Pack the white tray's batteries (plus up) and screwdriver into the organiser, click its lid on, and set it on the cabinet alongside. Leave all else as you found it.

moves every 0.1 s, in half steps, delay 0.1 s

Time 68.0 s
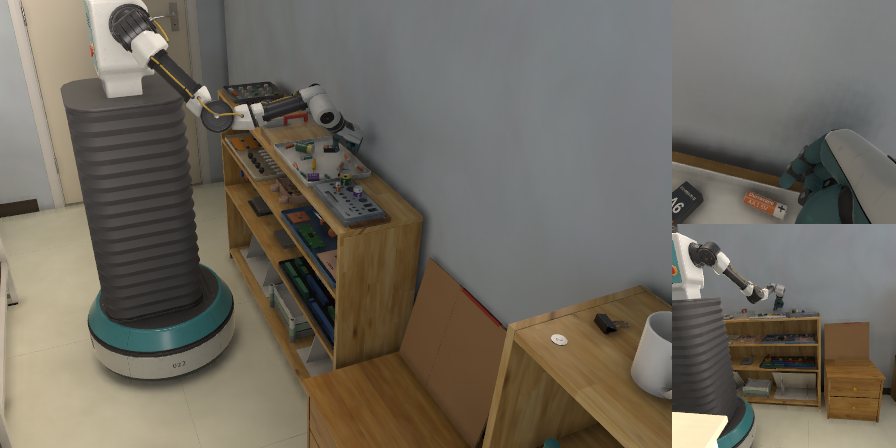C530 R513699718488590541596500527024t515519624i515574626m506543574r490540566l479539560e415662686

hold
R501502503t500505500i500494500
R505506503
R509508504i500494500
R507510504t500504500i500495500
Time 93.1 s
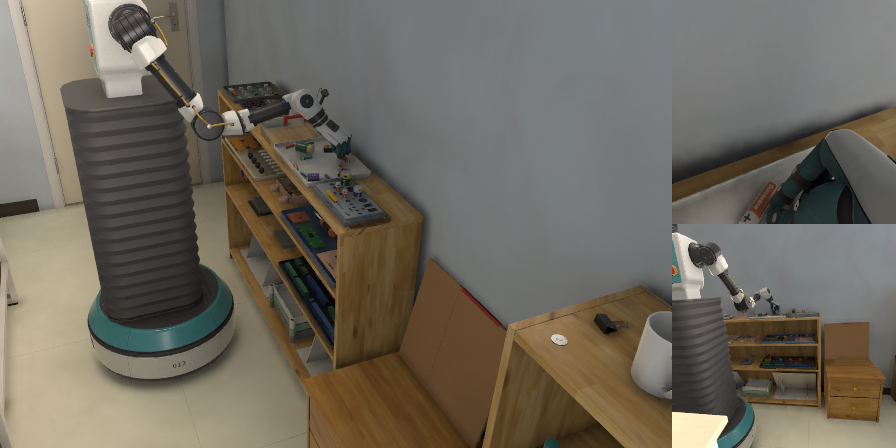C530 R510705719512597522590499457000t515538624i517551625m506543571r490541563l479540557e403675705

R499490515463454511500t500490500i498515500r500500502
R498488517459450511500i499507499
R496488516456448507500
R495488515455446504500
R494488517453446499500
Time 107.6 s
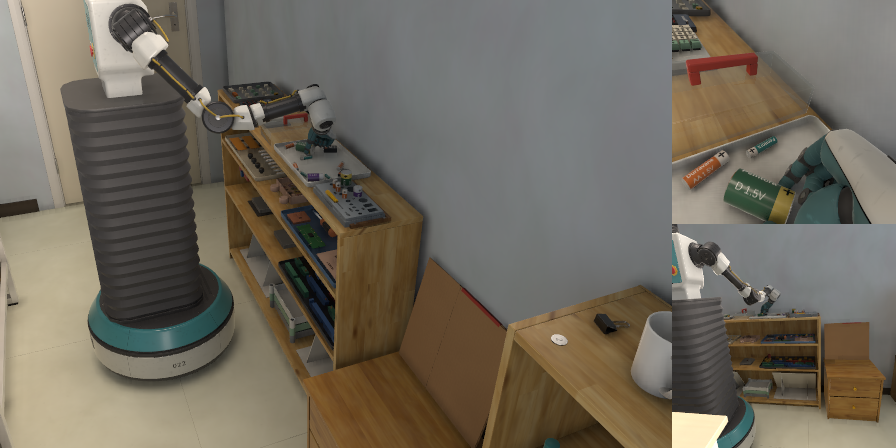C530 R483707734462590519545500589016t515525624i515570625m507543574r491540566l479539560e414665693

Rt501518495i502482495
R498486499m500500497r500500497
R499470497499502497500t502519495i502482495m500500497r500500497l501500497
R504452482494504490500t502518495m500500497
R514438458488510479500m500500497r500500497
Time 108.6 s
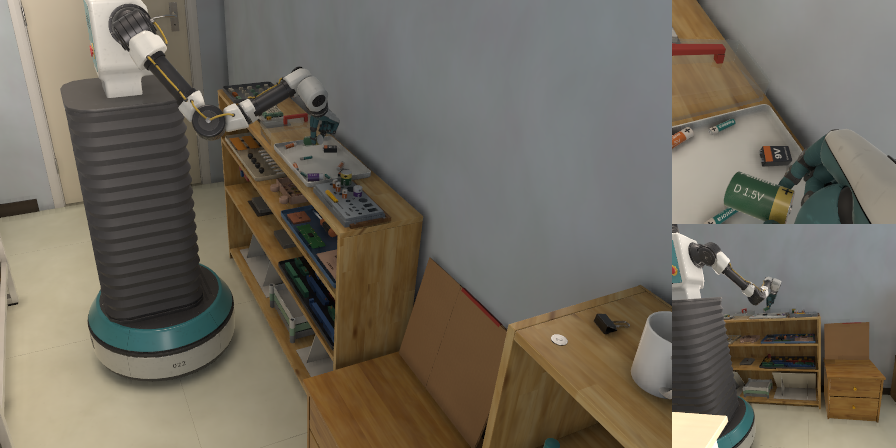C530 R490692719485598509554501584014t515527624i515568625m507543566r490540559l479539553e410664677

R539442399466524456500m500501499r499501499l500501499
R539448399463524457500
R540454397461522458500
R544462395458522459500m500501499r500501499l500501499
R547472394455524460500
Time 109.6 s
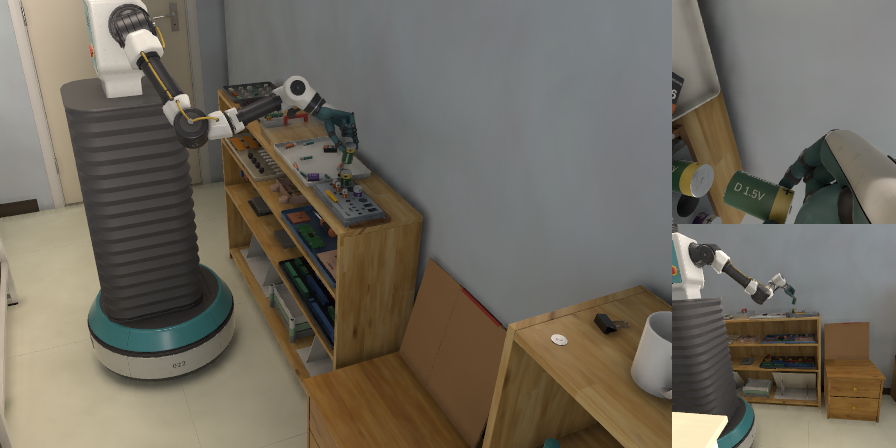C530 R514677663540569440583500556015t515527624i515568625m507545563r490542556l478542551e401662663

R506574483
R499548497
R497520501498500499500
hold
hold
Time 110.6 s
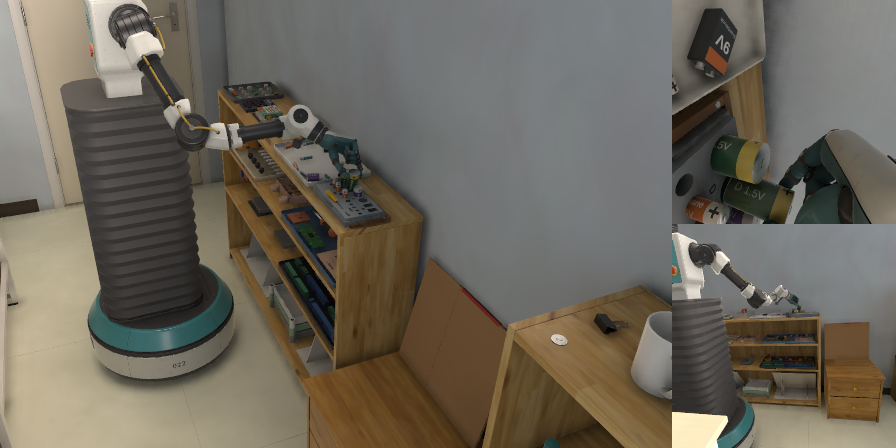C530 R517693657540563433585503553015t515527624i515568625m507545563r490542556l478542551e399668669

R499498497498500499500
R497498501487500494500
R491502509478500487500
R491504513481500488500
R493504510494500495500
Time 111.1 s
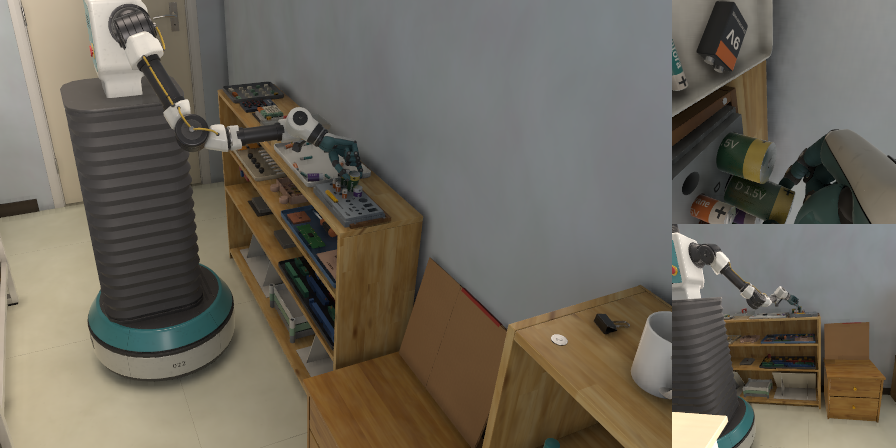C530 R517694657542557429585503553015t515527624i515568625m507545563r490542556l478542551e398669671

R495502506505500503500
R495506506512500508500
R496510504513500509500
R496512503513500506500
R496508503
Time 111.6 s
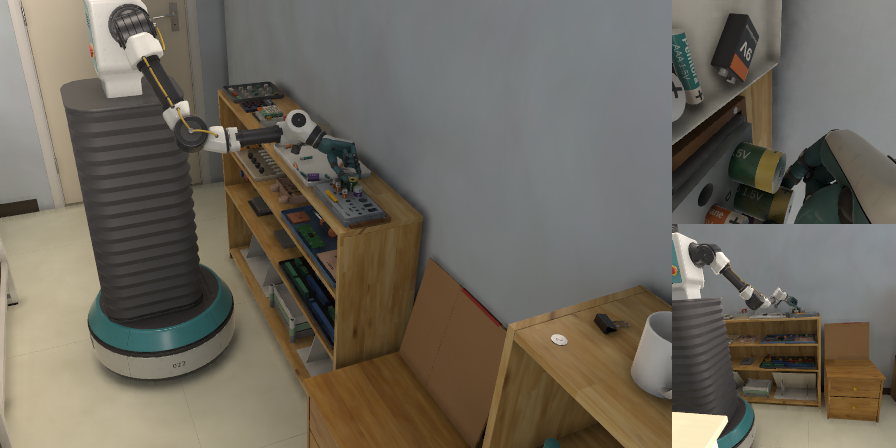C530 R516697659541559431585503553015t515527624i515568625m507545563r490542556l478542551e398670672

hold
hold
hold
R497496501t501514497i503486497r500501500
Rt500505499i501495499
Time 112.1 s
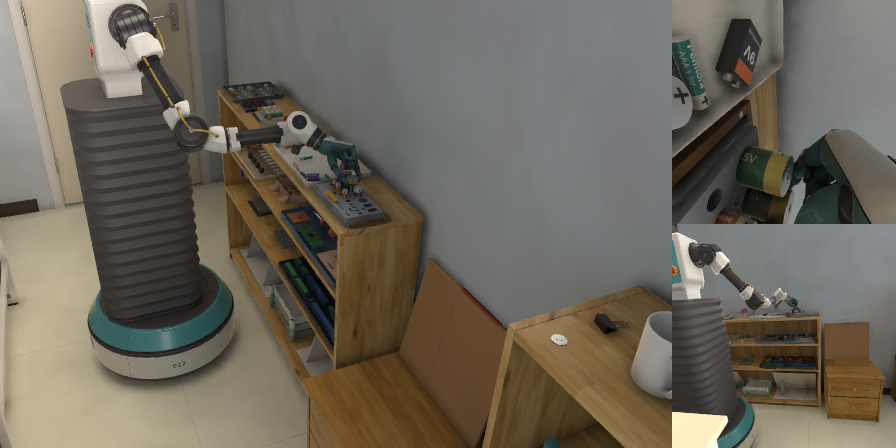C530 R516698659540562433585503553015t515527624i515568625m507545563r490542556l478542551e398670671

Rt500499500i500501500r500499500
Rt500497500i499503500r500499500
R497494501t500495500i499505500
Rt500487500i500512500m500499505r500500503l500499504
Ri501509500m500499506r500499503l500499503
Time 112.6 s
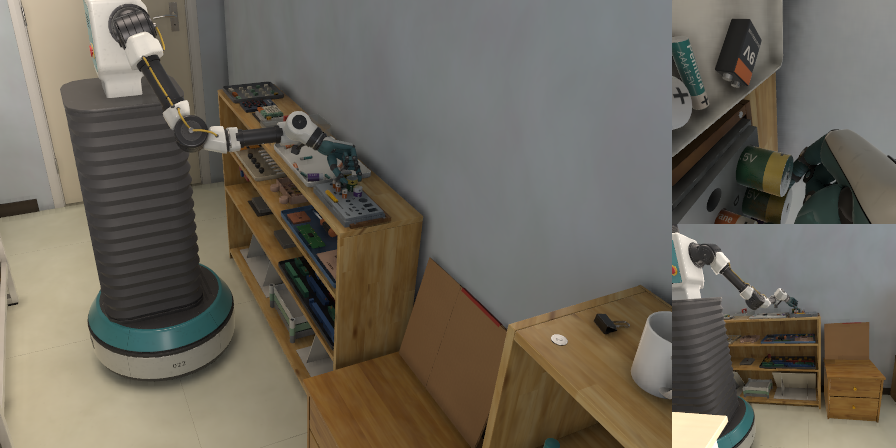C530 R516698659540562433585503553021t515523624i514573626m507545563r490541556l478542551e398670671

Rt500492500m500500506r500499507l501498506
Ri500501500m499500506l500500503
Rm499500505l500500503
R497494501m500499504r500500502l500500502
R497480501t500499500r500500502
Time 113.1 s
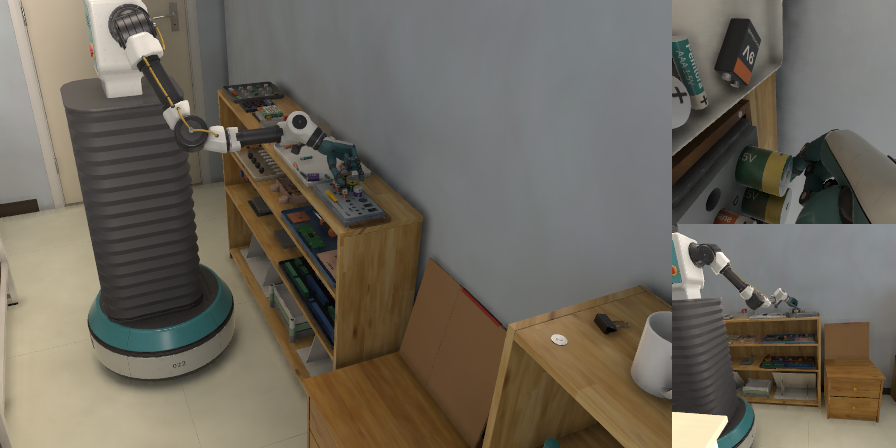C530 R516698659540562433585503553034t515514624i515581626m506544572r490540563l478540557e398670671

R495464506502500501500m500500501r500500502
R488460528508500506500m500500501l500500501
R478468556517500511500
R467480589528500516500
R459488609535500520500l501499501
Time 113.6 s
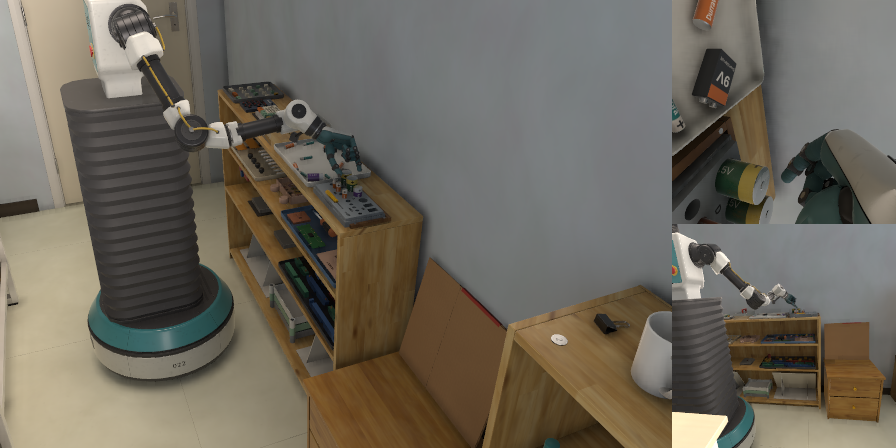C530 R513692666537569437585503553034t515513624i515581626m506543574r490540566l478540559e398669671

R456494619538502523500
R457498622539502524500
R457502622539500524500
R456504619539500524500
R454504618539500524500t500501500
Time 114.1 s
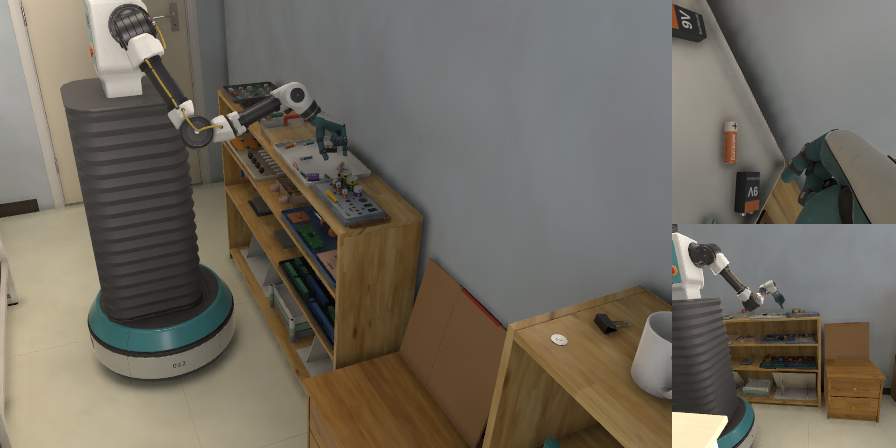C530 R503693695522590463585502553034t515513624i515581626m506543574r490540566l479539560e400673681

R455504616539500524500
R456506619539500524500
R457508617539500524500
R457508617539500524500
R458508615539500524500
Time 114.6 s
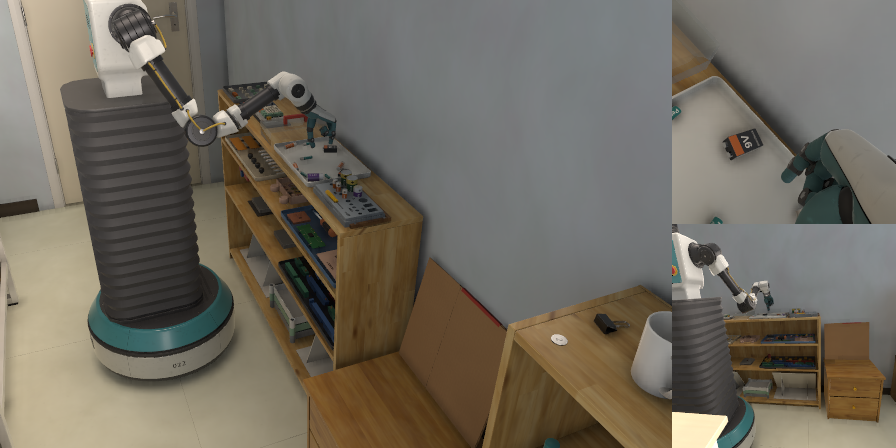C530 R492696725503600494584501554033t515513624i515581626m506543574r490540566l479539560e400676694

R458510611538500523500
R461510604535500520500
R468508582528500516500
R478504558519500512500
R487500531511500505500
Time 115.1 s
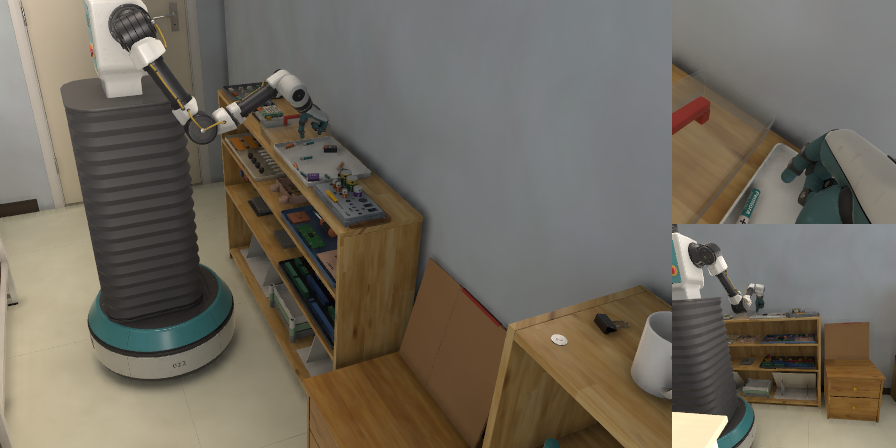C530 R483699750486597522584500554033t515513624i515581626m506543574r490540566l479539560e397678705

hold
hold
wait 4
R498498499
hold
hold
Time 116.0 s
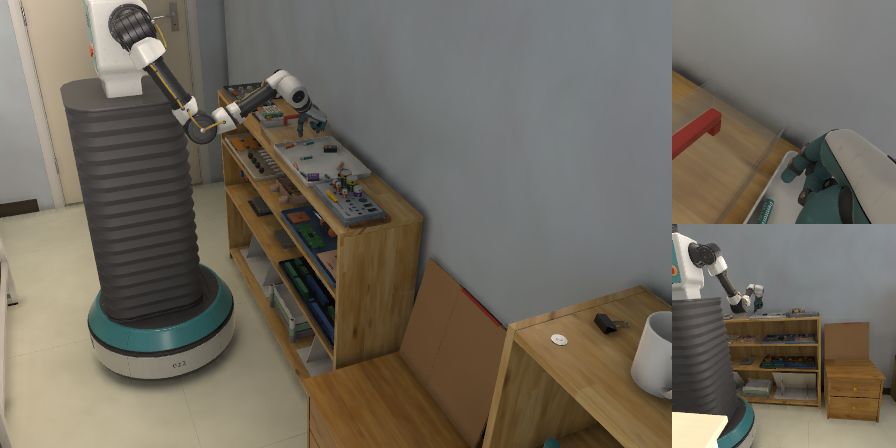C530 R482699752484596525584500554033t515513624i515581626m506543574r490540566l479539560e397679707

hold
R496516503
R495536502500498500500
R495546502
R495540502
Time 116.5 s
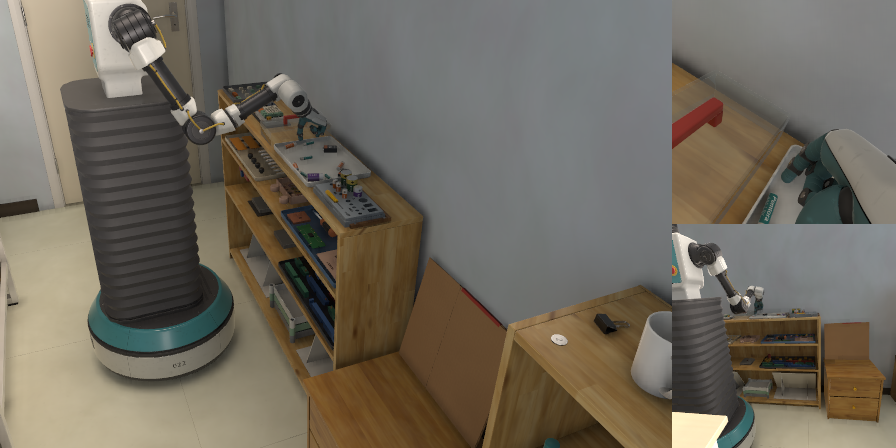C530 R482704752484596525584500555033t515513624i515581626m506543574r490540566l479539560e396679707

R496522503500500500500
R497508501
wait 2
Rt500505500i500495500
hold
Ri500495500
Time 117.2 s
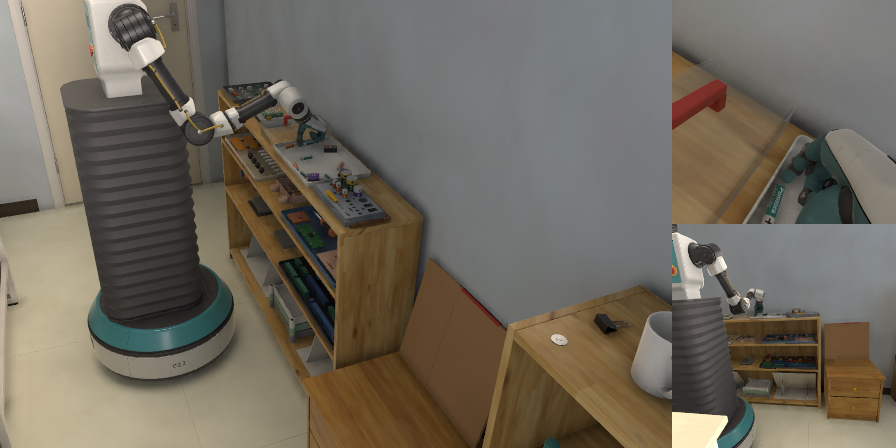C530 R481708752484596525584500555033t515514624i515580626m506543574r490540566l479539560e395680707

Rt500504500i500494500
Rt500504500i500494500
Ri500494500
Rt500501500i501496500
Rt500506499i501492498m500500498r500500499l500500498
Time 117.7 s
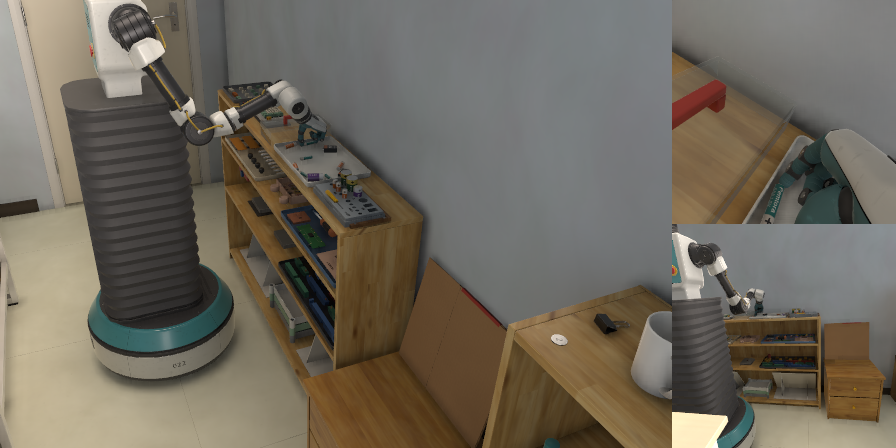C530 R482708752484596525584500555025t515519625i515575626m506543574r490540566l479539560e395680707

Rt500507499i501492498m500500497r500500497
R496496500t500509498i500491498m500500497l501500497
R497488501t500508499m500500497r500500497
R497474501m500500497r500500497l501500497
R511464487500494500500t500505500i501495500m500500497
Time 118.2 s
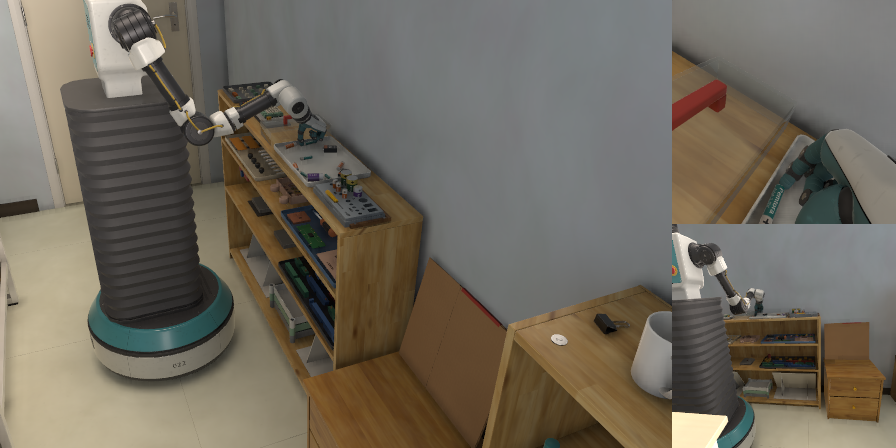C530 R481707752484596525584500555020t515522624i515570625m506543570r490540562l480539556e395680707

R527464464500486500500t500501500i500498500m500500497r499501498l500501498
R548474439500476500500t500501500i500498500m500501498
R552484432500474500500t500503501i500498501m500500506r500500506l499500505
R532492458500482500500i500498501
Rt500503501i500498501r500500505
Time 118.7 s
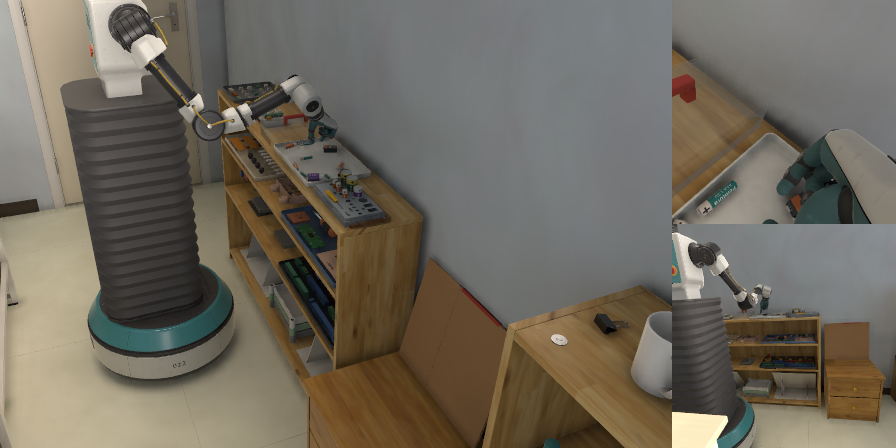C530 R490702741480596522575501566013t516527624i515566625m507543570r490540563l479539557e405673698

R496496503t499505500i500495500
Rt499506500i500494500
Rt499506500i500494500
Rt500506500i501494500l501500500
Rt500506500i501494500
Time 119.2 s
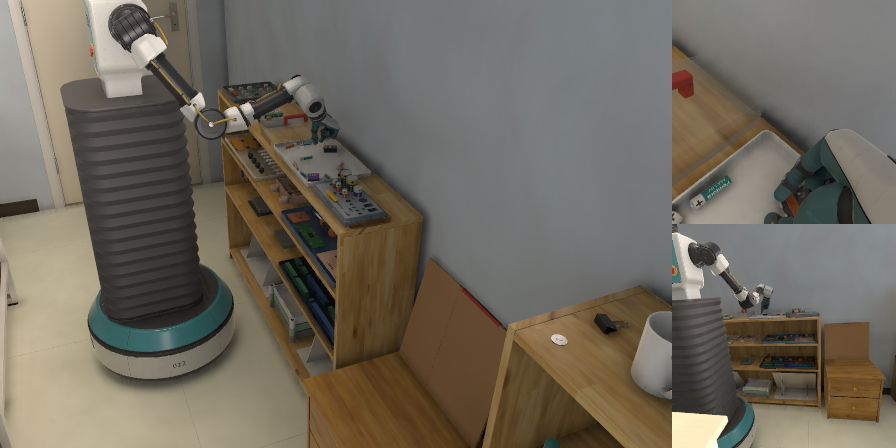C530 R490702741480596521574500568002t515534625i516559626m507543574r490540566l478539560e407671697

Rt500506500i501494500
Rt500497500i499500500
R498494499496506496500t500490499i499511499
R500494496489516490500
R504494491480526486500
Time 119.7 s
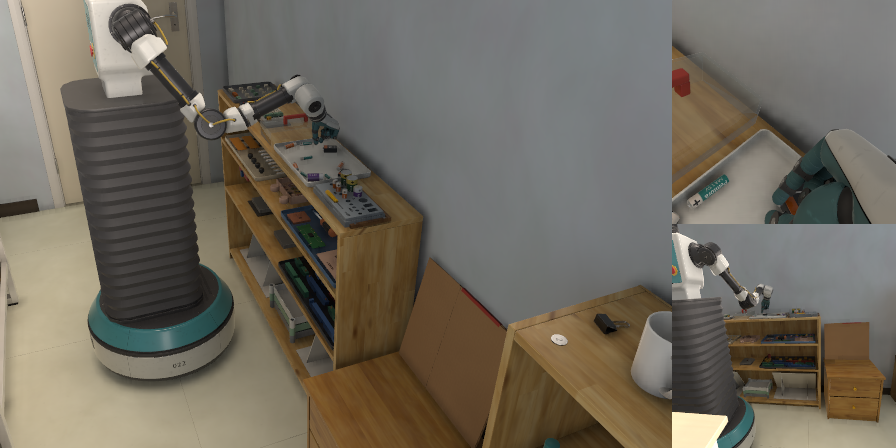C530 R491702740482596520575500566003t515533625i516559626m507543574r490540566l479539560e407672697

R509494487473536482500t500497500
R512492486468542479500
R513492487465544480500
R513492487462544483500
R516492486460546487500
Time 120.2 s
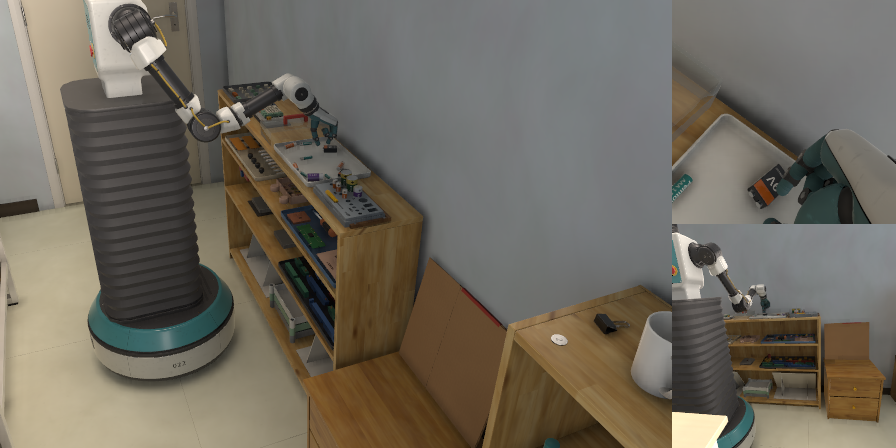C530 R494701736499600500592501539011t515528624i515565625m507543574r490540566l479539560e400677707

R517494484459548488500
R520494483455550491500
R521494484453550495500
R523494485452550498500
R523494485454546502500
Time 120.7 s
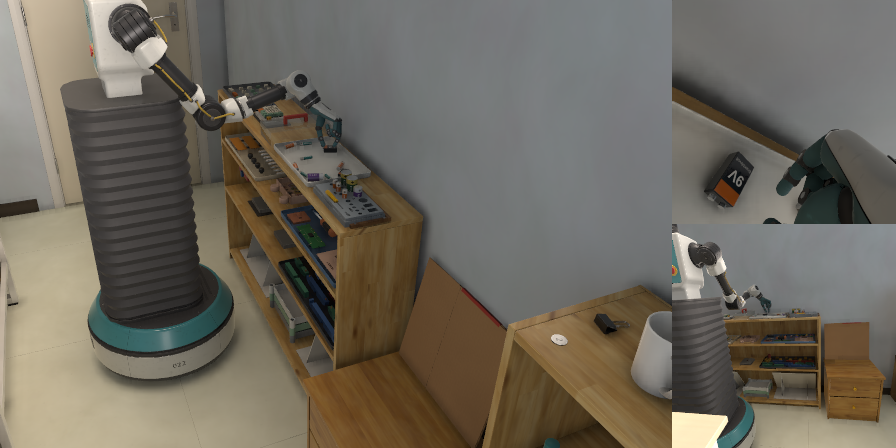C530 R499700731500595469600501503011t515528624i515565625m507543574r490540566l479539560e401673725

R521494486460542504500
R514494489470532505500
R508494493480522504500
hold
R498496499496504500500
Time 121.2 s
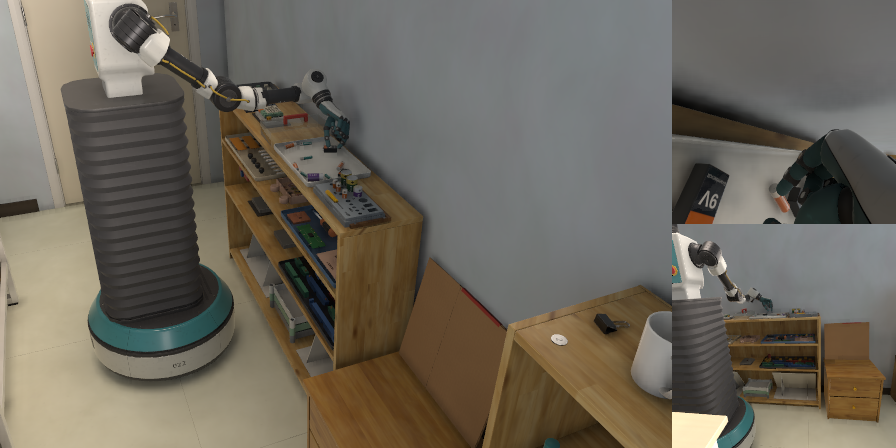C530 R503700727483582445596501472011t515528624i515565625m507543574r490540566l479539560e412660734

hold
hold
hold
B500497500
B500488500
R499496497 B500475500
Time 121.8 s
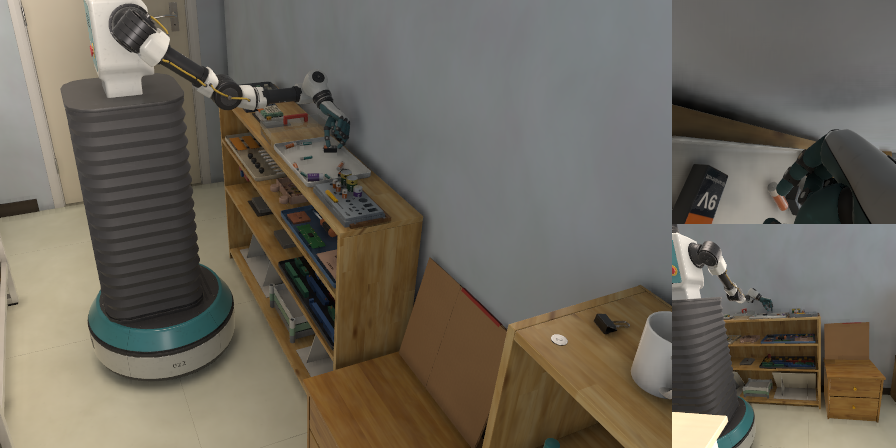C530 R503699727482581444596500470011t515528624i515565625m507543574r490540566l479539560e413659734

B501465500
B501464500
B500471500
B500484500
hold
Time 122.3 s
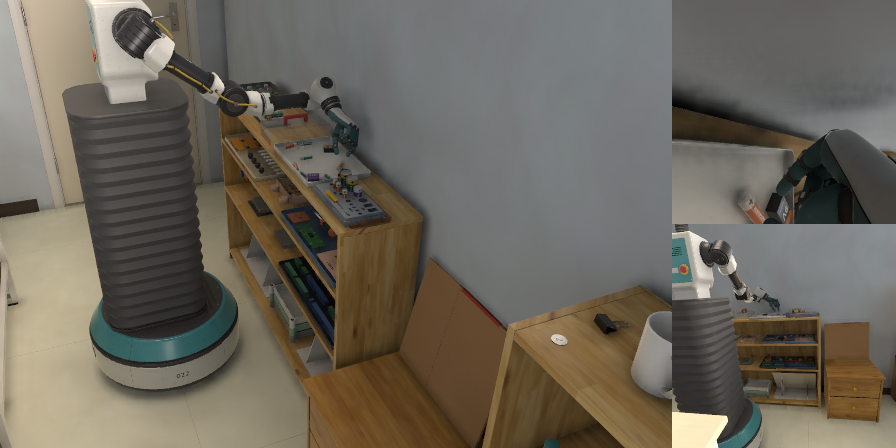C530 R511700710482581444596501470011t515528624i515565625m507543574r490540566l479539560e420659720

hold
hold
hold
hold
hold
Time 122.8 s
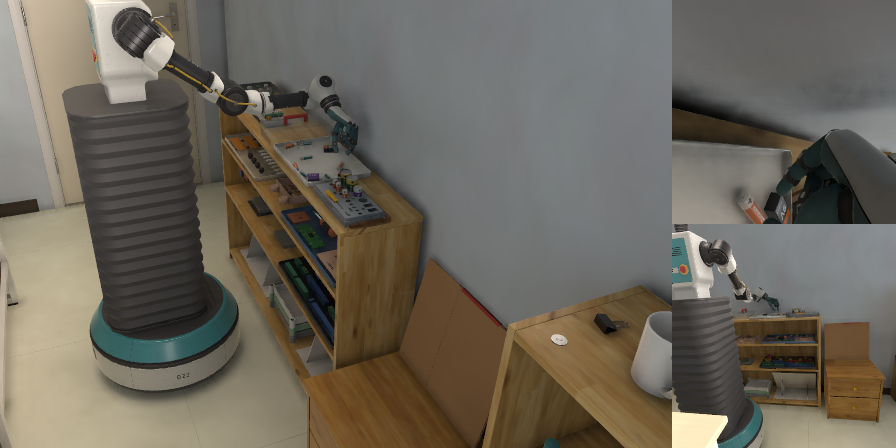C530 R510699713483581444596500471011t515528624i515566625m507543574r490540566l479539560e420659720

hold
hold
hold
hold
R496516500
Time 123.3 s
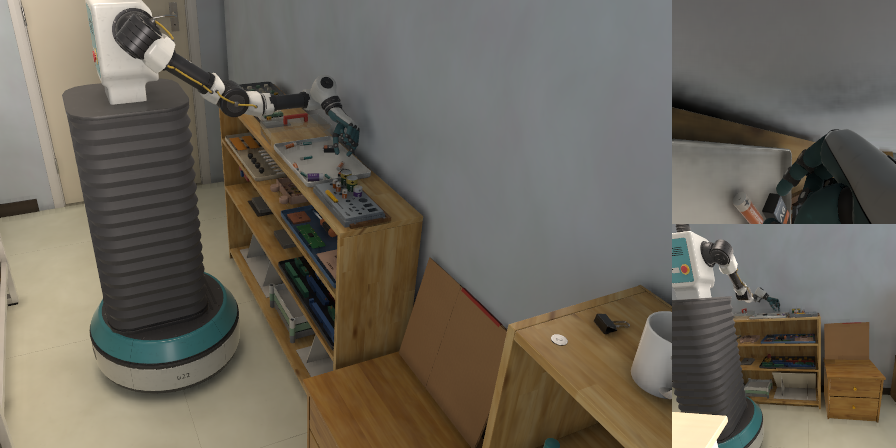C530 R510699711482581444596500471011t515528624i515566625m507543574r490540566l479539560e420659719

R494538499500498500500
R492548498
R495540502
R496524503
hold
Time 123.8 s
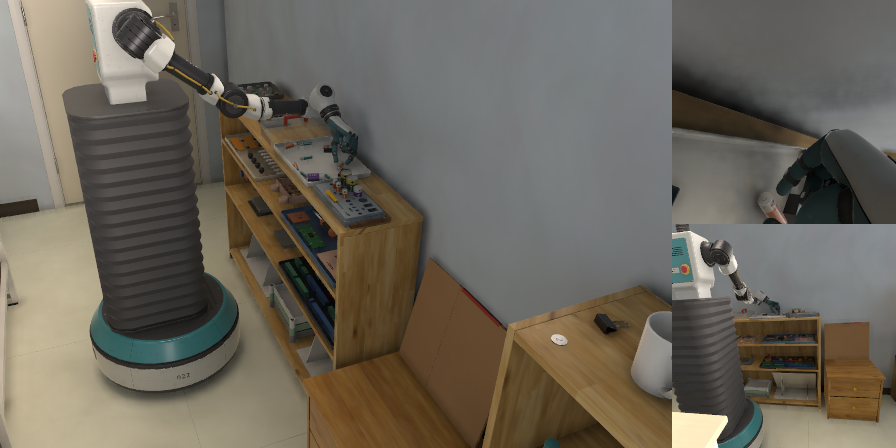C530 R510707711483581444596501471011t515528624i515566625m507543574r490540566l479539560e420660719

hold
hold
Rt500505500i500497500
hold
Ri500496500
Rt501504500i501495500
